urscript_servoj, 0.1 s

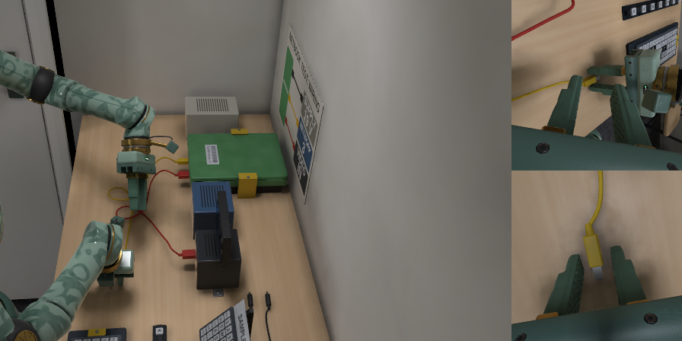R joints 36 28 -70 99 70 -82 3, 359 -52 15, 3 31 -95, 99 -13 -1, 29. L joints 40 30 -49 94 105 -83 36, 434 51 146, -6 -69 -72, -44 -63 64, 30. Torso joints 414. Base. Camera 398 -927 1064, 23 74 -64, 97 -23 8
servoj([0.6266, 0.4842, -1.2137, 1.7210, 1.2172, -1.4294, 0.0504]) # right
rq_move(189) # right
servoj([0.6994, 0.5306, -0.8632, 1.6465, 1.8315, -1.4453, 0.6306]) # left
rq_move(186) # left
set_torso([0.414])
set_base([0.000, 0.000, 0.0000])

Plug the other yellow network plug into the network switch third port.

servoj([0.6248, 0.4837, -1.2126, 1.7210, 1.2128, -1.4288, 0.0591]) # right
rq_move(255) # right
set_base([0.000, 0.000, 0.0001])
